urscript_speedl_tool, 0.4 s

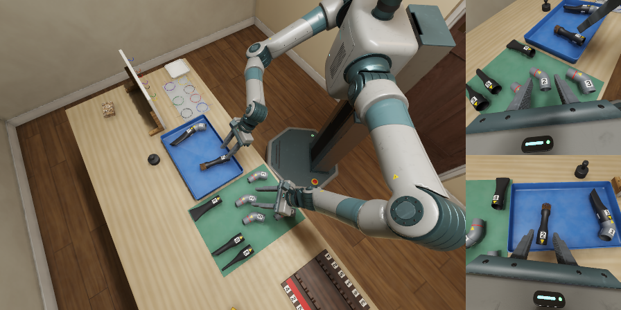R -43 910 447, -50 82 -27, -39 6 92, 51. L 93 916 230, -69 70 20, 27 0 96, 58. Camera 995, -1 90 43, 100 1 0

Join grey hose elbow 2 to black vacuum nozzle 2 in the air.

speedl(in_tool([0.001, -0.001, 0.001, 0.00, 0.00, 0.00]), a=5) # right
rq_move(154) # right
speedl(in_tool([0.000, 0.000, 0.000, 0.00, 0.00, 0.00]), a=5) # left
rq_move(140) # left
